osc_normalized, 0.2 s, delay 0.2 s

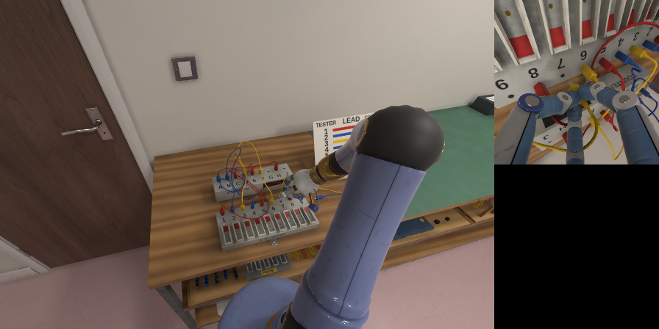R 467 -130 884, 34 46 -82, 50 66 57, 2, tips 0 -3 142, 11 3 145, -11 3 145. Base. Head -15 44. Camera 20 130 1509, 70 -19 -69, -26 -97 0

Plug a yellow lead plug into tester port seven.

[0.001, -0.010, -0.044, -0.009, -0.005, 0.000, 0.79, 0.000, 0.000, 0.000, 0.000, 0.000, 0.000, 0.000, 0.000, 0.000, 0.000, 0.000, 0.000, 0.000, 0.000]
